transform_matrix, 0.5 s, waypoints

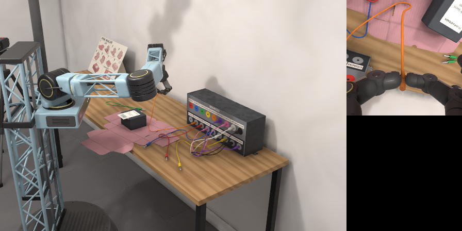R 558 303 224, 5 29 -96, -85 51 10, 4, tips 0 -16 158, 30 95 176, 0 11 161, -30 95 176. Base. Camera 611 -1929 1112, 1 91 -42, 100 -1 0
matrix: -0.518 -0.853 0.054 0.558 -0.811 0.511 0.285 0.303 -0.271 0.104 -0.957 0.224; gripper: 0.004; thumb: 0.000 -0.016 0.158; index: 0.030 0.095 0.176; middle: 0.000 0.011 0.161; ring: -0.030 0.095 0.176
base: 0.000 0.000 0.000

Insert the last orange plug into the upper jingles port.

matrix: -0.703 -0.700 0.124 0.576 -0.659 0.707 0.258 0.161 -0.268 0.100 -0.958 0.249; gripper: 0.000; thumb: 0.000 -0.006 0.152; index: 0.030 0.095 0.177; middle: 0.000 -0.006 0.150
